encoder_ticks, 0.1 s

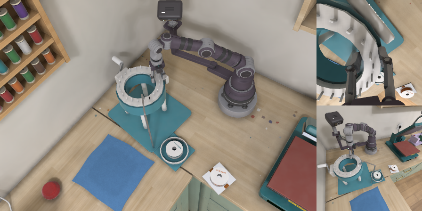R joints 57 47 2 36 -37 95 -74, 210 -269 221, 1 -5 -100, -82 58 -4, 30. Camera 727 229 1176, -37 -37 -85, -60 80 -9
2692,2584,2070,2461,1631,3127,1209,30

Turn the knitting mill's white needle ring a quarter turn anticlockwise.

2710,2615,2050,2401,1565,3136,1083,26
